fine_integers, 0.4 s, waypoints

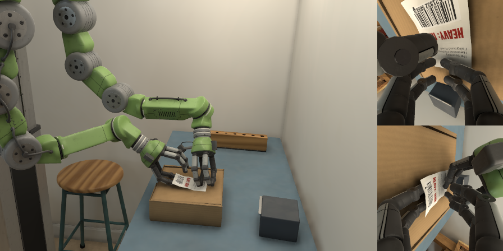R 487 26 114, 82 1 -57, 57 1 82, 40, tips 18 -31 146, 18 25 146, -18 25 146, -18 -31 146. L 573 12 95, 15 -55 -82, 29 82 -50, 6, tips 19 7 143, 18 -15 147, -18 -15 147, -18 15 147. Base. Camera 640 -1012 670, -12 93 -35, 99 13 3
48709,2629,11401,16309,16519,8624,3994,1835,-3107,14576,1842,2487,14612,-1842,2491,14631,-1842,-3063,14603,57347,1173,9460,3523,27722,-8119,644,1914,737,14330,1842,-1506,14695,-1842,-1473,14674,-1842,1517,14670,0,0,0

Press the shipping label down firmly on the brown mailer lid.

48228,2612,11401,16334,16573,8583,2929,1861,-2640,14468,1842,1478,14310,-1842,1469,14330,-1842,-2206,14413,57159,1108,8724,3515,27702,-8102,3428,1818,3536,15156,1842,-1538,14706,-1842,-1493,14683,-1842,1549,14681,6,1,1
